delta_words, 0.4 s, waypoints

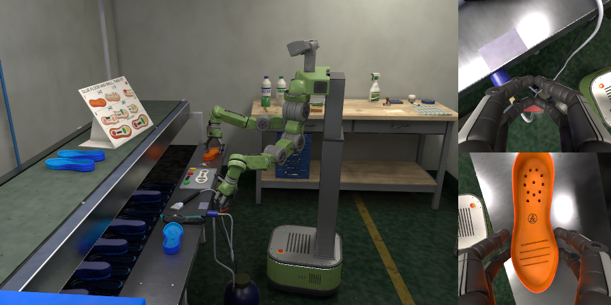R -109 846 2442, -9 96 -25, -95 0 32, 67, tips 18 -45 147, 18 37 147, -18 44 147, -18 -45 147. L -45 863 1711, -30 92 23, 62 1 78, 0, tips 18 6 146, 18 -7 146, -18 -7 146, -18 6 145. Base. Camera 869, 0 33 94, 100 1 0

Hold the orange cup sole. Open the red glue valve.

R right 8 up 4 near 8 tipnear 11 cw 15 tipleft 6 close 2t500500500i500498500m500494500r500507500 L right 23 down 2 near 9 cw 23 tipright 1t500497499i500504498m500504499r500497499 B500500500
